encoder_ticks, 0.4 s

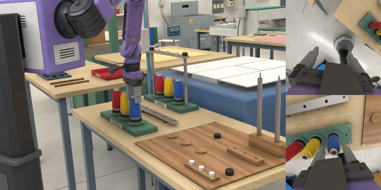R joints 126 3 20 112 -43 -27 90, 422 -135 127, 0 0 -100, -42 -91 0, 59. L joints 170 87 25 131 -34 -124 86, 361 330 363, 0 0 -100, 0 -100 0, 94. Torso joints 839. Base. Camera -784 -1088 534, 77 58 -25, 59 -81 -6
3481,2084,2279,3326,1554,1735,3068,59,3985,3035,2337,3542,1659,642,3031,94,839,0,0,2048

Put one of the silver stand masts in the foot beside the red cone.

3619,2268,2263,3414,1561,1598,2901,59,3985,3030,2338,3543,1660,646,3030,94,838,0,0,2048
